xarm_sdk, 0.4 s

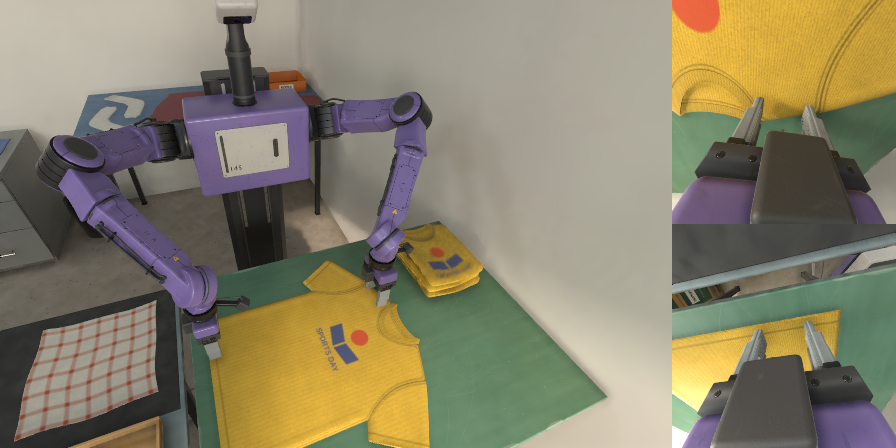R 528 -206 23, 0 0 -100, -100 -1 0, 56. L 524 231 23, 0 0 -100, -100 -1 0, 56. Base. Camera 1051 -118 789, -71 29 -64, 36 93 4
right.set_servo_cartesian([528.0, -206.0, 22.9, 179.8, 0.0, -89.4])
right.set_gripper_position(506)
left.set_servo_cartesian([523.9, 230.6, 23.3, 180.0, -0.1, -89.6])
left.set_gripper_position(506)
base.move(0.0, 0.0, 0.0)

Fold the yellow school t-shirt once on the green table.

right.set_servo_cartesian([527.4, -206.2, 19.2, 179.8, 0.0, -89.4])
left.set_servo_cartesian([524.0, 230.7, 19.5, 180.0, -0.1, -89.6])
base.move(0.2, 0.0, 0.0)
